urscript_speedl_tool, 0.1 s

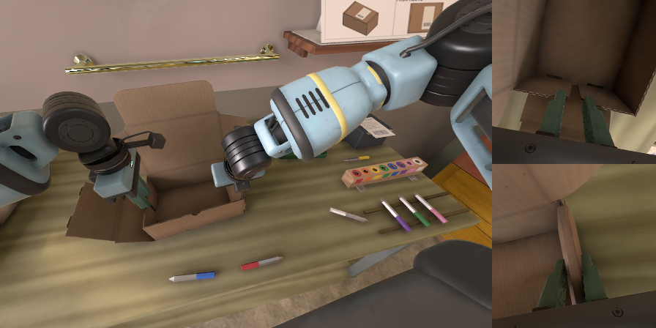R -37 388 311, -18 89 42, 94 4 33, 20. L -239 350 234, 4 100 4, 32 2 -95, 24. Base. Head -17 46. Camera 432, 0 71 70, 100 0 0

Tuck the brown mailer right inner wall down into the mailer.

speedl(in_tool([0.000, 0.000, 0.000, 0.00, 0.00, 0.00]), a=5) # right
rq_move(223) # right
speedl(in_tool([0.000, 0.000, 0.000, 0.00, 0.00, 0.00]), a=5) # left
rq_move(197) # left
set_base([0.000, 0.000, 0.00])
set_head([0.00, 0.00])
